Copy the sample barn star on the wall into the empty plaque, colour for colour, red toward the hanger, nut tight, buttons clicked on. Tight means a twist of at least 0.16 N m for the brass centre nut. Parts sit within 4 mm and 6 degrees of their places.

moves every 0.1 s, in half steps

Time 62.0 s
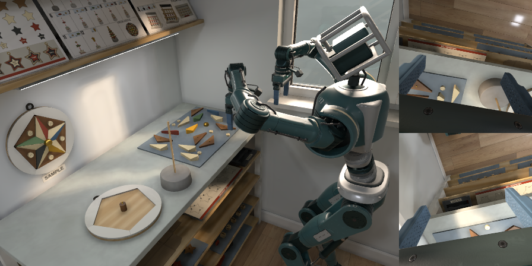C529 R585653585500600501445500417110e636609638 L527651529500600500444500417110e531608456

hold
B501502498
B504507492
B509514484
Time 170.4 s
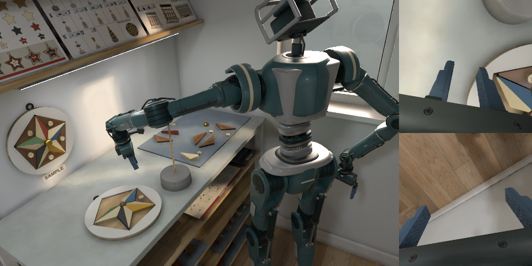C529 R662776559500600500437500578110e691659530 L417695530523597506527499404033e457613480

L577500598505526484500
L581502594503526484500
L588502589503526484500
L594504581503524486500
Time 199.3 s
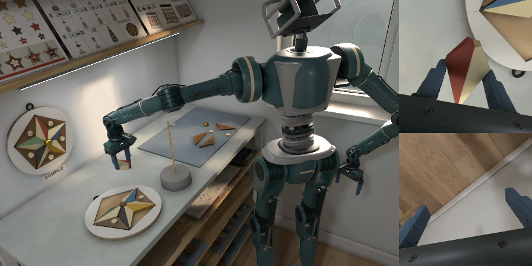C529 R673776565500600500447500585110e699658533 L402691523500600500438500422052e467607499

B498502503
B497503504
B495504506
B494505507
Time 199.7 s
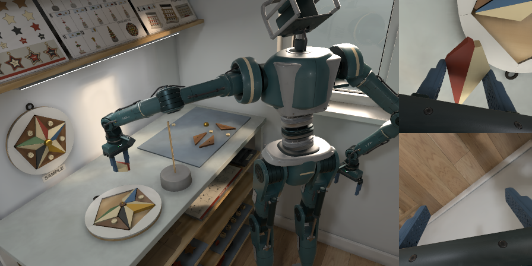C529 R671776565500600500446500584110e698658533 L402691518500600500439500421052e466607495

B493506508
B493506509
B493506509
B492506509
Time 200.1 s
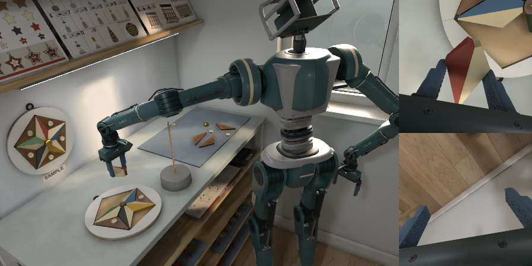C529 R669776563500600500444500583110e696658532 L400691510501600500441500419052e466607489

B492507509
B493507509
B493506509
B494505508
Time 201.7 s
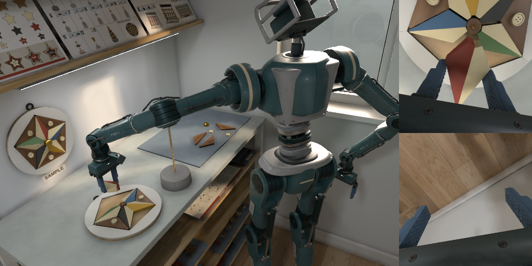C529 R662776559500600500438500578110e691658530 L398691486500600500447500415052e464607469

hold
hold
hold
hold
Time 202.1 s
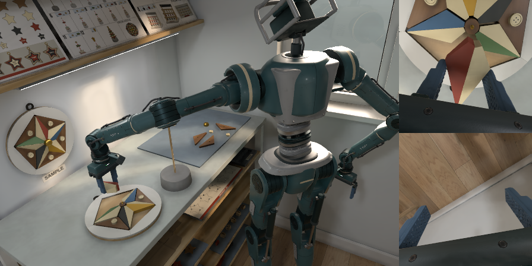C529 R661776559500600500438500578110e691658529 L398691485500600500447500415052e464607468

hold
hold
hold
L498534502
L494566504
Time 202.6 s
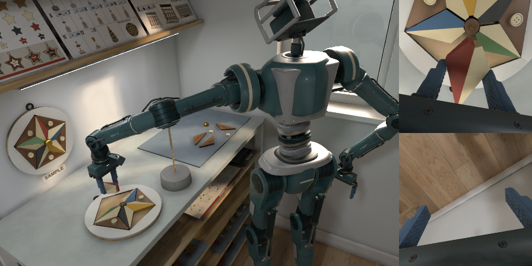C529 R661776559500600500438500578110e691658529 L398694485501600500447500415052e463608469

L494552506500500502500
hold
hold
hold
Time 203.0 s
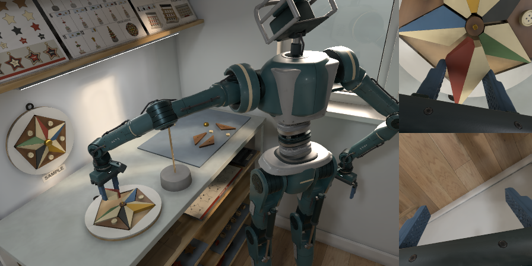C529 R661776559500600500438500578110e691658529 L397700486500600500447500415052e461610472

hold
hold
L500500502
hold
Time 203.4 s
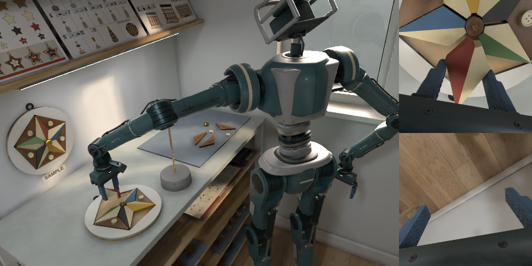C529 R661776559500600500438500578110e691658529 L397700486500600500447500415052e461610472

hold
hold
L498522502500502500500
L494544504
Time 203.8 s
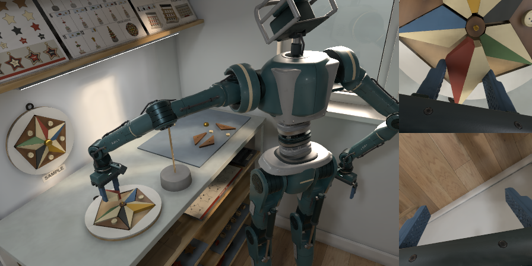C529 R661776558500600500438500578110e691658529 L396704486500600500447500415052e461611473

L494548504500502500500
L498540500
L500528498
L500518500
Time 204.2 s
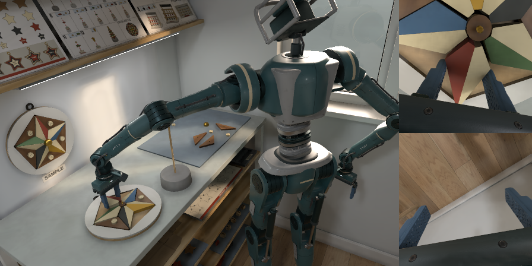C529 R661776559500600500438500578110e691658529 L396712487500600500446500416052e457614479

L498512500
L500510500
L502506498
L502502498
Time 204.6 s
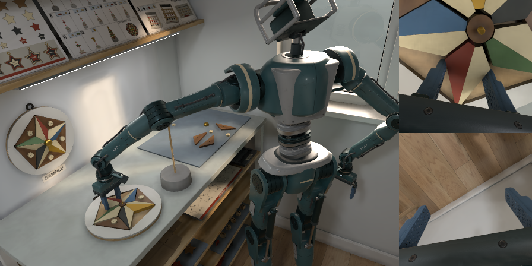C529 R661776559500600500438500578110e691658529 L396713487500600500446500416052e457615481

L504502498
hold
L502502498
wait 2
L500502498500500500510
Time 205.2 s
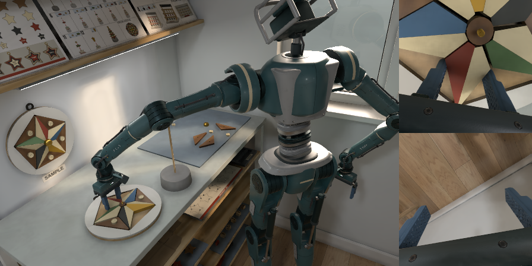C529 R661776559500600500438500578110e691658529 L396713486500600500446500416052e457614480

L500502498500500500507
hold
hold
L500492502
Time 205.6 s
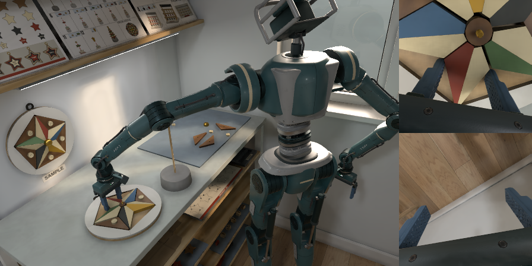C529 R661776559500600500438500578110e691658529 L396714486500600501447500415059e457615480

L502474502
L502452500
L500430500
L499434514500502500500
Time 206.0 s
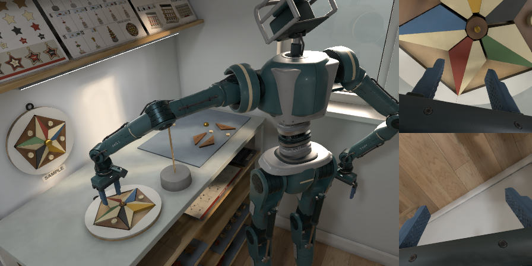C529 R661776559500600500438500578110e691658529 L397706486500600500446500416059e460611474

L502458538502504502500
L506482572504506504474
L509490603506508506500
L510492623506510508500
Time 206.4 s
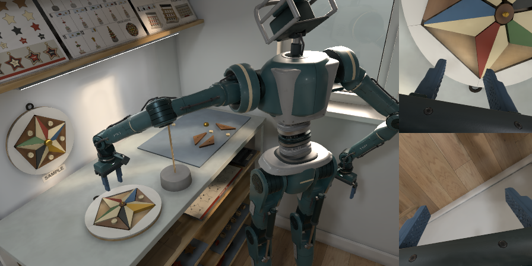C529 R661776558500600500438500578110e691658529 L398697500497600503443500418051e461608473

L511494629507510510500
L515494629508510508500
L517494629508510508500
L519496627508510508500
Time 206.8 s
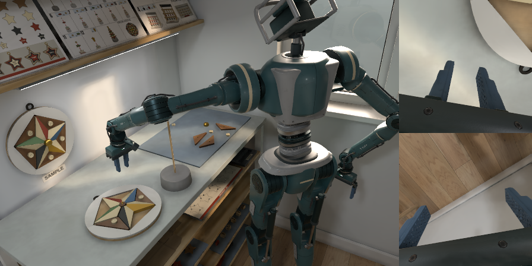C529 R661776558500600500438500578110e691658529 L400696525491599507438500422033e457608480

L521498627510512509500
L523496627510512509500
L525496627508510508500
L527498628510510509500
